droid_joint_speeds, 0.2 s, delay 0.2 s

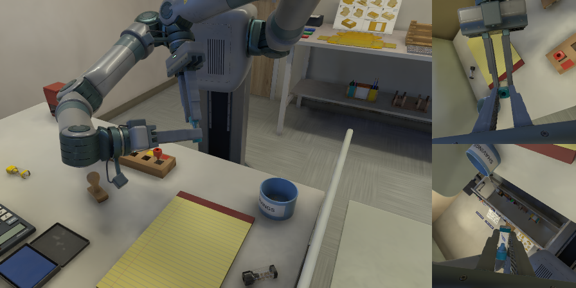R joints 72 8 -65 60 143 -94 64, 553 119 161, -73 66 -19, -48 -69 -55, 21. L joints 125 18 -107 127 90 -93 65, 528 108 196, 48 32 -82, -47 -69 -55, 21. Torso joints 528. Base. Camera 1122 355 531, -80 -25 -54, -30 95 1

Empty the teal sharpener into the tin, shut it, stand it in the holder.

[0.00, -0.02, 0.00, -0.04, 0.00, -0.04, -0.03, 0.67, 0.00, 0.00, 0.00, 0.00, 0.00, 0.00, 0.00, 1.00, 0.000, 0.000, 0.000, 0.00]
